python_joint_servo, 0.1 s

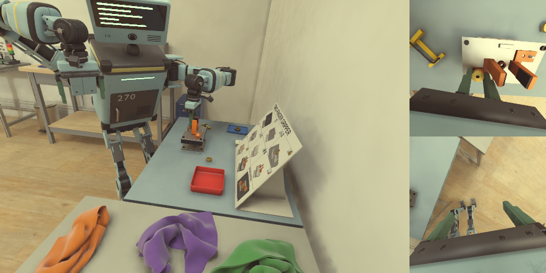R joints 11 135 35 115 133 -81 42, 407 -288 294, 0 0 -100, 0 -100 0, 110. L joints 118 47 -87 126 91 -92 116, 403 181 102, 0 0 -100, 60 -80 0, 25. Torso joints 389. Base. Camera 1234 -396 531, -70 56 -45, 60 80 7
right.servo_j([0.195, 2.352, 0.604, 2.001, 2.316, -1.417, 0.730])
right.gripper.move(0.110)
left.servo_j([2.058, 0.826, -1.526, 2.205, 1.588, -1.608, 2.018])
left.gripper.move(0.025)
torso.move(0.389)
base.move(0.000, 0.000, 0.000)

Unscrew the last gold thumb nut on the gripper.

left.servo_j([2.050, 0.826, -1.517, 2.205, 1.586, -1.613, 2.094])
left.gripper.move(0.035)
